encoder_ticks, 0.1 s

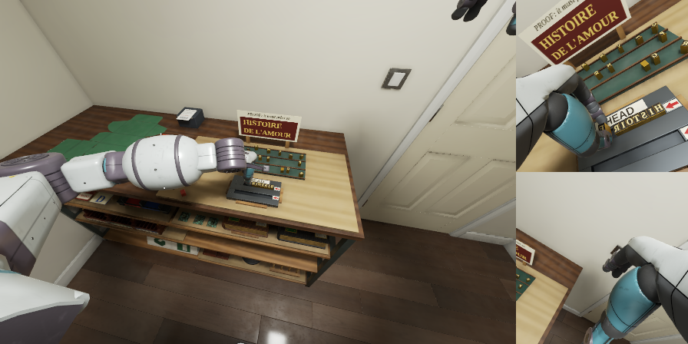R joints 113 56 -55 108 -102 105 -134, 630 -289 583, 0 0 -100, 100 0 0, 119, tips 21 -14 152, 30 130 154, 6 130 155. L joints 74 52 -77 124 32 -80 76, 613 147 72, 0 -1 -100, -100 -6 0, 3, tips 21 -41 153, 24 -73 155, 9 -55 79. Torso joints 531. Base. Head 12 47. Camera 153 16 626, 66 14 -74, 20 -98 0
3339,2688,1425,3280,891,3239,519,119,21,-14,152,30,130,154,6,130,155,2889,2640,1172,3462,2413,1138,2917,3,21,-41,153,24,-73,155,9,-55,79,531,0,0,2048,2181,2587

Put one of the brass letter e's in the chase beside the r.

3339,2688,1425,3280,891,3239,519,119,21,-14,152,30,130,154,6,130,155,2882,2635,1172,3457,2403,1129,2932,0,22,-53,149,26,-61,151,9,-56,79,531,0,0,2048,2181,2586
